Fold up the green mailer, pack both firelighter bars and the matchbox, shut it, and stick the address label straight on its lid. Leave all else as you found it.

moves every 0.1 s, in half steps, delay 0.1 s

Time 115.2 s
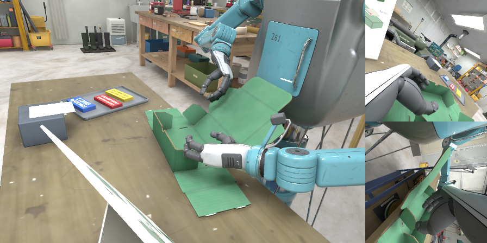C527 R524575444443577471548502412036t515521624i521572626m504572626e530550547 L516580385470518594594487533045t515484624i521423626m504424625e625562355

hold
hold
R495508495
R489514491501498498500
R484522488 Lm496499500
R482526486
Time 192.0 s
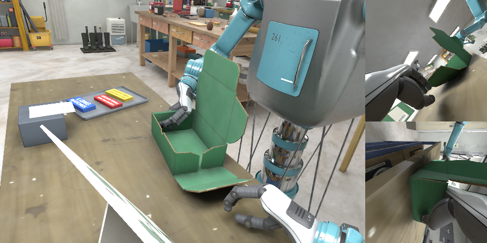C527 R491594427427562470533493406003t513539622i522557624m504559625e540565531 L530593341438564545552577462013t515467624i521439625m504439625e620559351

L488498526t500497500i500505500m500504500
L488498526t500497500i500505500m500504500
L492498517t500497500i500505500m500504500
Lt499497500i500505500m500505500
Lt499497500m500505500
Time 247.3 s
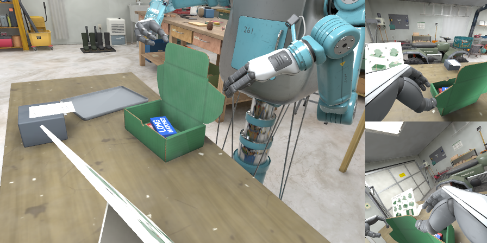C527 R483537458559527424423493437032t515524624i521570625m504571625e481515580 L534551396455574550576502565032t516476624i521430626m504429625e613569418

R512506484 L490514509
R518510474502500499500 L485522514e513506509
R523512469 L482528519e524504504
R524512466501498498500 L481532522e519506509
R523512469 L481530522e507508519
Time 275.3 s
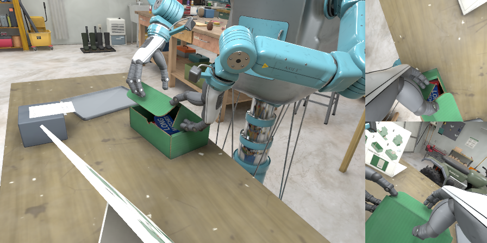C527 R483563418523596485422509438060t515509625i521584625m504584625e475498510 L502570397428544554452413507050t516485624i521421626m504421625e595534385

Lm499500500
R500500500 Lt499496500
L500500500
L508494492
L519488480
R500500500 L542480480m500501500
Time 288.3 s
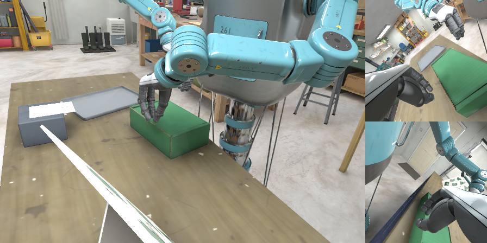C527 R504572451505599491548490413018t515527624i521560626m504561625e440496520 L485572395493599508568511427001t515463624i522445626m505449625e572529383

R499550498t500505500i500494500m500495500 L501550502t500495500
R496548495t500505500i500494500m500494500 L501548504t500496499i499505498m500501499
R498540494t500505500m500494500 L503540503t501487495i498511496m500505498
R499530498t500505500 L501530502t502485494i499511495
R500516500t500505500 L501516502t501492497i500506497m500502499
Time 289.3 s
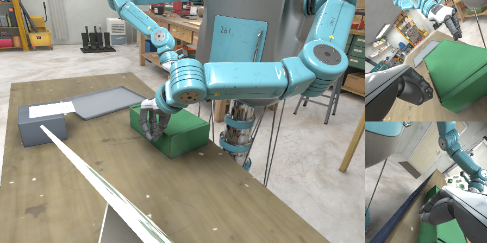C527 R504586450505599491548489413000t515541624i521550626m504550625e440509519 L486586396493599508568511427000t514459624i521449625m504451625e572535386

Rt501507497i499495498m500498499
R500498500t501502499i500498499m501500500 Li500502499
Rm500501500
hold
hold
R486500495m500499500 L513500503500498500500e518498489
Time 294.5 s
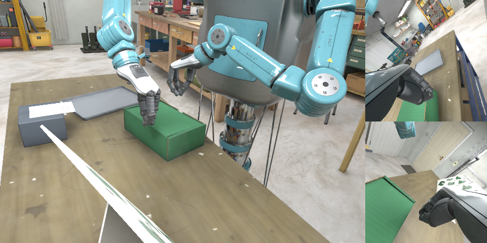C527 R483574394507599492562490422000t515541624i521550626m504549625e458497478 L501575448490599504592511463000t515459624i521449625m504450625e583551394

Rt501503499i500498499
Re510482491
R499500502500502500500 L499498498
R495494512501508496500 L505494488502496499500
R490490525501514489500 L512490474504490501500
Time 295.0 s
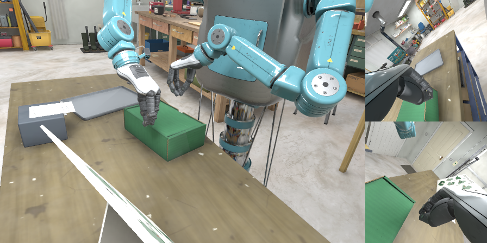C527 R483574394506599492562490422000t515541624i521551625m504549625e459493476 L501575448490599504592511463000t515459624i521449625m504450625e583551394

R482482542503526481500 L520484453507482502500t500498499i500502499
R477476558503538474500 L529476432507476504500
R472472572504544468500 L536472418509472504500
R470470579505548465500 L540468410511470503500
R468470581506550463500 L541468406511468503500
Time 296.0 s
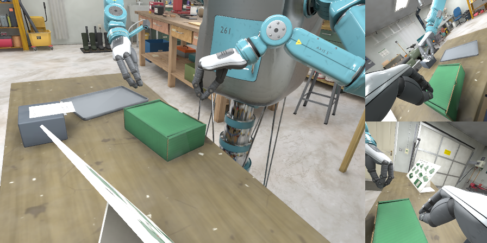C527 R471560428546586478484483403000t515541624i521551625m504549625e441485521 L518561408479597513597520511000t514459624i522449625m504450625e619539382

R482482557505534474500 L528478436507478504500t501497499
R488488532504520484500 L517486462502486501500
R491492519502514491500 L510492475502490499500
R493494519502512493500 L508494477502492499500
R493494521502512491500 L509492479502494501500
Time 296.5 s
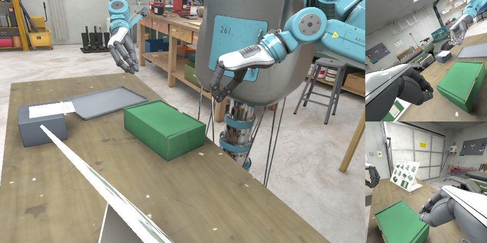C527 R467555440555576465454493411000t515541624i521551625m504549625e442483539 L525555393474595515593521530000t515459624i522449625m504450625e630531382

R493492521502512491500e507516540 L510492476502492501500e517488502
R492492523502512491500e507524550 L512492474502492501500
R491490529503514489500e512526553 L512494474504490501500
R495486526501514489500 L510490476502492501500
R500496515
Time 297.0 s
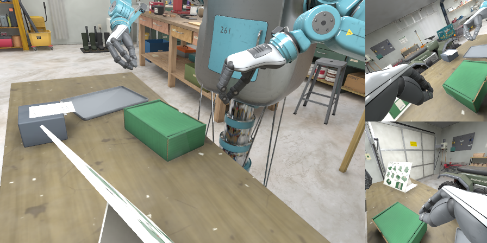C527 R464553446557572460444498417000t515541624i521551625m504549625e444487550 L527553386472595515590521538000t515459624i522449625m504450625e635528382

L501498496
hold
hold
hold
hold
R500500500 L501500502
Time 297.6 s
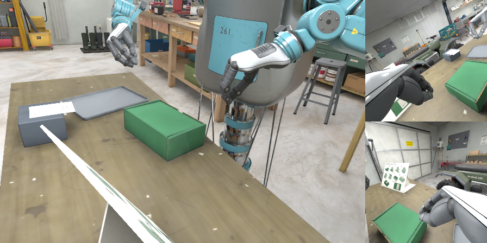C527 R464552448557571458441500419000t515541624i521551625m504549625e445489553 L528552385471595515590521539000t515459624i522449625m504450625e635527382

hold
R501500502
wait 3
Rt500498501i500505502m500498498
Rt500485503i500519504m501491486
Rt499467503i499540502m502488468
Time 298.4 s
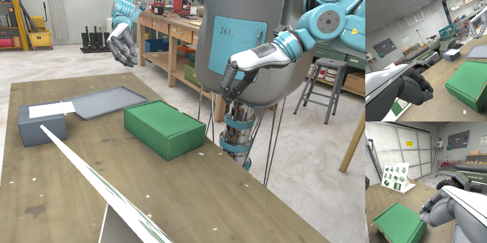C527 R464552448557571458441500419000t515540624i521553626m504548624e445489553 L528552385471595515590521539000t515459624i522449625m504450625e635527382

Rt498459500i497545498m502494459
Rt501462497i495531496m501502468
Rt502475496i495520495
Rt502487497
Rt500494498m500502497
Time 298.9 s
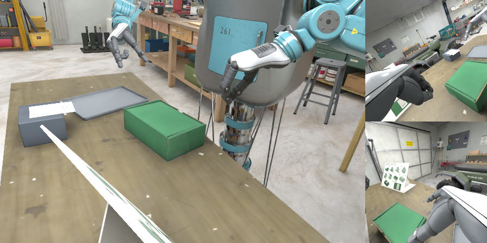C527 R464552448557571458441500419066t515491624i516603625m506541578e445489553 L528552385471595515590521539000t515459624i522449625m504450625e635527382

Rm500502497
Rt500506501i500498500m500502497
R496502499503504495500t500513502i499493502
R489502497505508486500t500517501i499489501
R478502494508514477500t500514500i500485501
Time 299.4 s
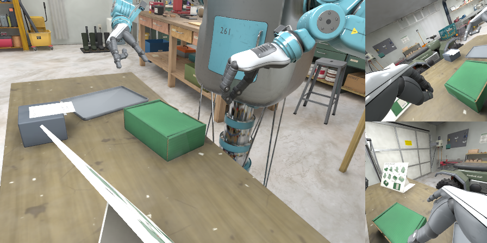C527 R464553448558570458440502420061t515496624i515601625m506544574e445489553 L528552385471595515590521539000t515459624i522449625m504450625e635527382

R471502491512518470500t500511500i500488500
R464504491515522463500t500512500i500489500e495520497
R464504491516526458500t500515500i500488500e495538504
R463504494515528456500t500514500i500488500e497536503 Le500498500
R462504492515528456500t500510500i500488500e497530497
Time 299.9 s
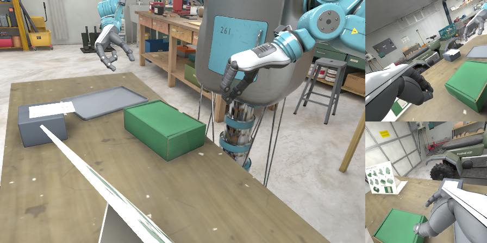C527 R456553445569555453431532435030t515517624i515581626m506544574e444491551 L528552385471595515590521539000t515459624i522449625m504450625e636527382

R462504492515526456500t500503500i500491500e495524491 Le500502500
R464506491515526456500t500504499i500492499m500500499
R464504491516526458500t500499500i500498500m500500501
R464504491518526458500t500501500i500498500m500500501
R464504491518526458500t501510498i502488498m500500499
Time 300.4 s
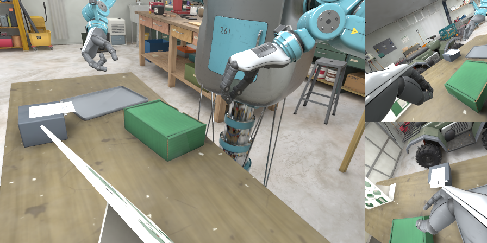C527 R446553443574533442438567459017t515524624i515570625m506544574e442497548 L528552385471595515590521539000t515459624i522449625m504450625e635527382

R465506493516526458500t500501500i500499500m499500500
R465504493516526458500t500504499i500496499m500500499
R467504492516528458500t499497501i498504501m500500501e494514479
R466504491516528458500i499502501e498516484
R467504492516526458500e497516482
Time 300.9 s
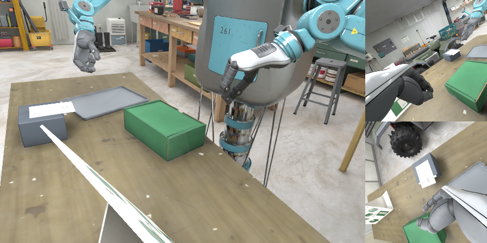C527 R437554440567514427463592484012t515528624i515565625m506544574e441499543 L528552385471595515590521539000t515459624i522449625m504450625e635527382

R467504492516526458500i500501500e497520480
R469504492518526458500e497526480
R468502490518526458500e499526482
R469504492516526458500e499526480
R467506492516526458500e500526477
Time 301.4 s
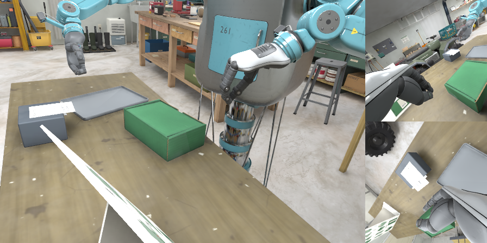C527 R427554437551503414501600504014t515526624i515567625m506544575e440505538 L528552385471595515590521539000t515459624i522449625m504450625e636527382

R467512494516526458500e499530475
R471538506511522466500e503540482
R476564517508514477500e509550489 L500500500
R482562519505508488500e508546492
R492546515e507534496
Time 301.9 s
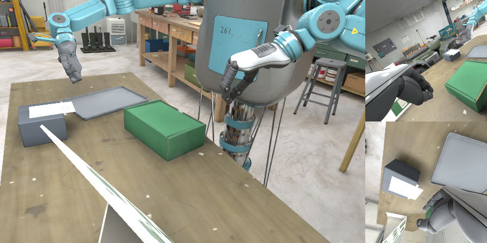C527 R419564438535500406532594512014t515526624i515567625m506544575e441515532 L528552385471595515590521539000t515459624i522449625m504450625e636527382

R498524507
hold
R500502500
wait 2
R498514501
R496532501e506526486
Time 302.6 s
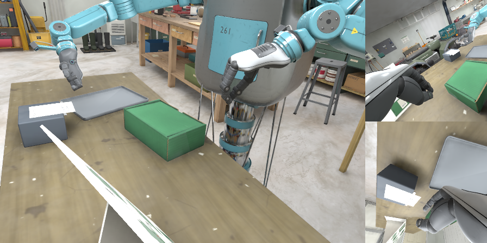C527 R418568440534500406532594512014t515526624i515567625m506544575e442519532 L528552385471595515590521539000t515459624i522449625m504450625e635527382

R492548500
R490556501
R495550491
R501536481
R507518473e509520473
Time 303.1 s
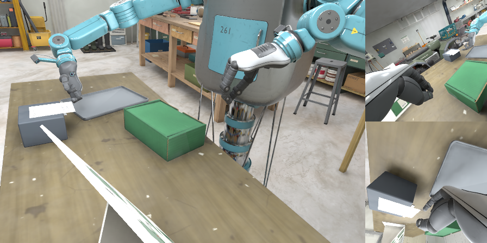C527 R417580439534500406532594512014t515526624i515567625m506544575e444527525 L528552385471595515590521539000t515459624i522449625m504450625e635527382

R510506468
R511502466
R511498464
R512498468
R511500472
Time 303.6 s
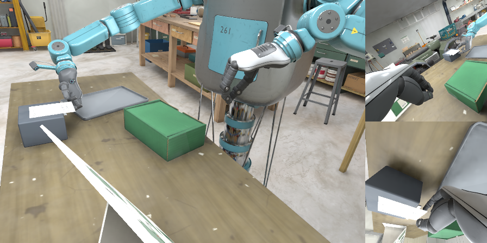C527 R419582431534500406532594512014t515526624i515567625m506544575e446530518 L528552385471595515590521539000t515459624i522449625m504450625e635527382

R505500482
hold
hold
hold
Rt500505500i500495500
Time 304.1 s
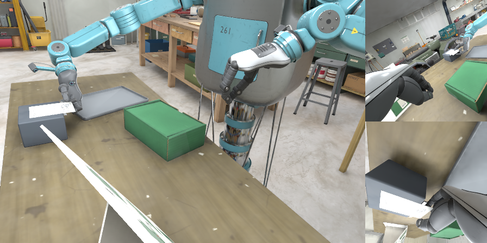C527 R421582427534500406532594512014t515526624i515567625m506544575e447530515 L528552385471595515590521539000t515459624i522449625m504450625e635527382

hold
Rt500505500i500495500
Rt500504500i500495500
Rt500504500i501495500
Rt500504500i501495500
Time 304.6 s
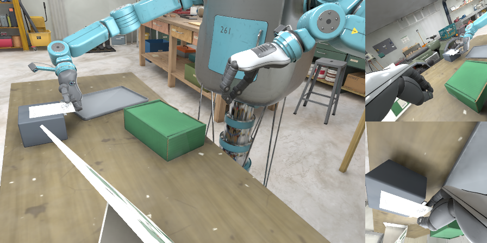C527 R421582427534500406532594512005t515532624i515561626m506544575e447530515 L528552385471595515590521539000t515459624i522449625m504450625e635527382

Rt500504500i501495500
Rt500504500i500495500
Rt500504500i500494500
Rt500504500i500500499
R500494500t500504500i500501499
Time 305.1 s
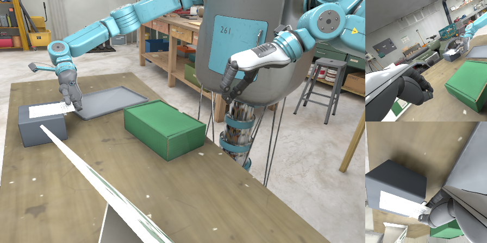C527 R421582427534500406532594512000t515538624i516554626m506544575e447530515 L528552385471595515590521539000t515459624i522449625m504450625e635527382

R500484500t500505500
R500476500t500503499i501494499m500500499
R500470500i501492499m500500497
R500466500t500502498
R502460499t500505498i501493498m500500497
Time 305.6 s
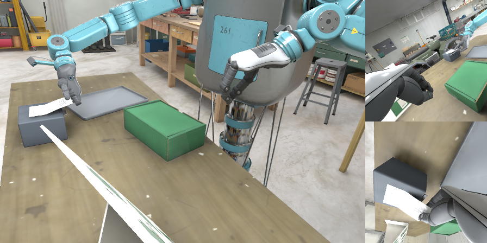C527 R421577427534500406532594512000t515540625i516552626m506544573e445528518 L528552385471595515590521539000t515459624i522449625m504450625e635527382

R500452500i501495499m500500497
R500444500t501507498m500500497
R500442500m500500497
R500448500t501507498i501494498m500500497e490472515
R500466500i501493498m500500497e494478510
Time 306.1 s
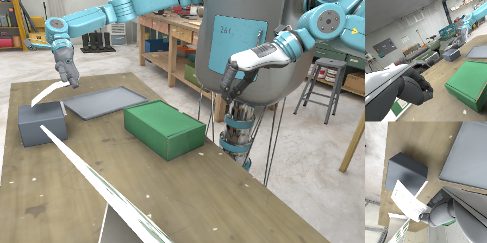C527 R421563427534500406532594512000t515540624i517552626m506544568e443522523 L528552385471595515590521539000t515459624i522449625m504450625e635527382

R500484500m500500497
Rt501507498m500501498
Rm500501498
Rt501509497
R506500500 L498502501500502500500
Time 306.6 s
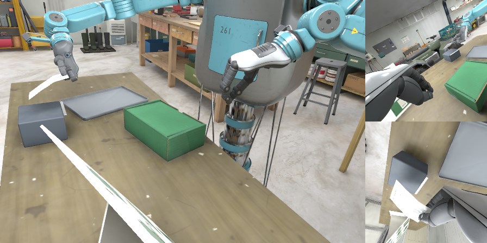C527 R421560427534500406532594512000t515540624i517551625m506545564e442519524 L528552385471595515590521539000t515459624i522449625m504450625e636527382

R521500502498498501500i501493498m500500499 L492502500502508501500
R542500503499496502500 L482504501505516503500
R568498504499494504500 L471508502507526502500
R588496505498492507500t501509497i501492497m500500499 L464510504507534504500
R599498506498490507500t501510497 L457510503510538506500
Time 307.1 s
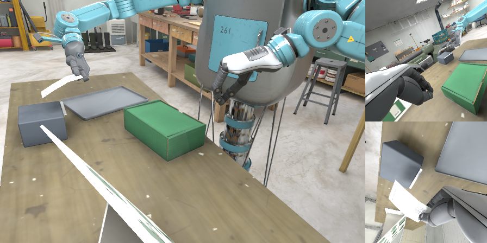C527 R432559427537500407529595512000t515540624i517551626m506545563e442519530 L524554386473593523594521526000t515459624i522449625m504450625e632528381

R603498507498490507500t502511496i502490496 L454512504510542506500
R603496505498490507500 L451510503510544506500
R603496505498490507500e499486519 L452512505510544506500
R603496507498490507500 L452512505510542506500
R603496507498490507500 L452512505508542506500
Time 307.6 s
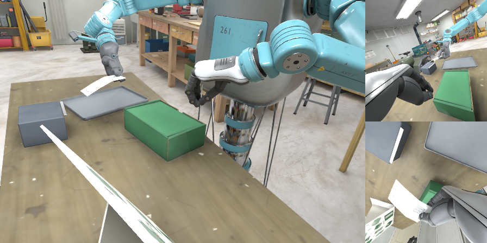C527 R460559429544501410522597512000t516541624i518551626m506545563e442517539 L511556388481589542596525491000t515459624i522449625m504450625e614535379

R603496507498490507500 L452512505508542506500
R603498505498490507500 L454512504508542506500
R597496505497490505500 L457510503508538506500
R582496505499492504500 L464508504507532504500
R559498503499494504500 L474508503505522503500
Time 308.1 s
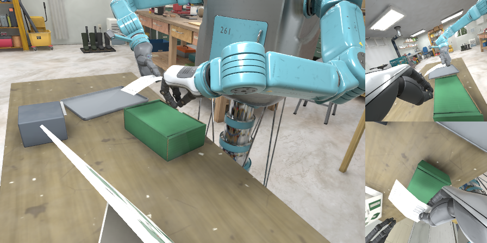C527 R487558431552502414515598511000t516541624i518551626m506545563e442515538 L500559389494584554585533458000t515458624i522449625m504450625e587536381

R536506503501496502500 L486506502502512501500
R517522502502498499500 L494502500
R504536501503498497500
R500544500505500495500 L500500500
R500544500505500495500e504514491
